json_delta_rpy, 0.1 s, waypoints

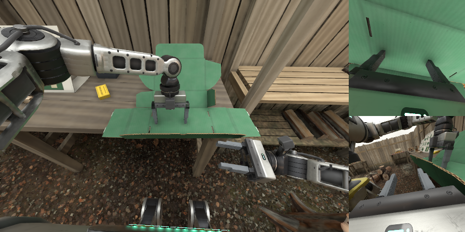R 267 -131 875, 8 99 9, 100 -8 0, 56. L 421 32 837, -26 -2 -97, 6 -100 0, 110. Base. Head 3 48. Camera 117 3 1207, 66 3 -75, 4 -100 0

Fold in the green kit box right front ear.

{"right": {"position": {"x": 38.2, "y": -55.5, "z": -14.9}, "rotation": {"roll": -20.8, "pitch": 1.9, "yaw": -4.5}, "grip": 0.00}, "left": {"position": {"x": -2.1, "y": 0.1, "z": -7.8}, "rotation": {"roll": 0.1, "pitch": 0.1, "yaw": -0.1}}, "base": {"forward": 0.0, "left": -0.4, "turn_left": 0.0}, "head": {"pan": -0.1, "tilt": -0.2}}
